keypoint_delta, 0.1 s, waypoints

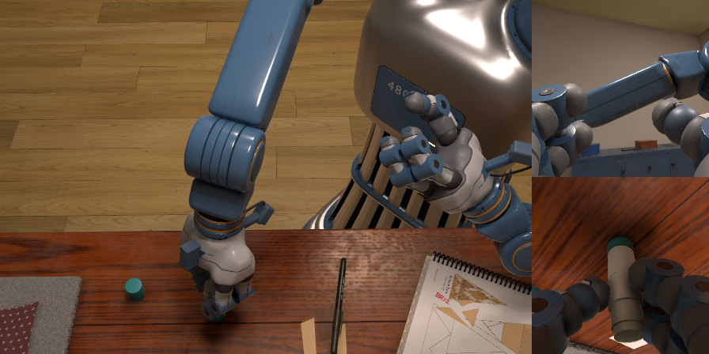R -71 671 336, -13 96 -24, 65 -10 -75, 11, tips 0 -18 116, 16 14 117, -17 17 118. L 163 467 430, -71 -64 27, 36 0 93, 41, tips 0 33 116, 15 -31 117, -15 -31 117. Camera 1501, 0 79 61, 100 0 0

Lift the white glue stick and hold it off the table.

R506465504507500493493502509t500505498i499498498m503495498 L500500500503501505499501497t500500501i500499501m500499501
